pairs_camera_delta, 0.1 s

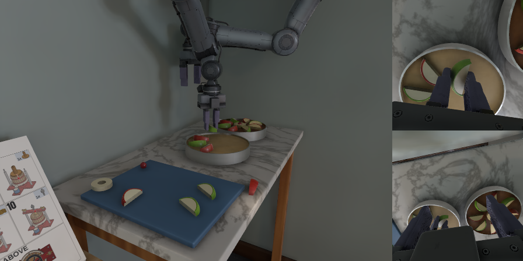R -21 -202 1088, 0 96 29, 50 -25 83, 94. L 56 -16 989, 0 96 29, 97 -7 24, 25. Base. Camera 351, 0 -96 -29

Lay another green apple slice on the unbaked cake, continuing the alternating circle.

R: position x=+0 y=+0 z=+0 | L: position x=+0 y=+11 z=+3 rotation rx=+0.0 ry=-0.1 rz=+0.0 grip=-2 | base forward=+0 left=+0 turn_left=+0.0
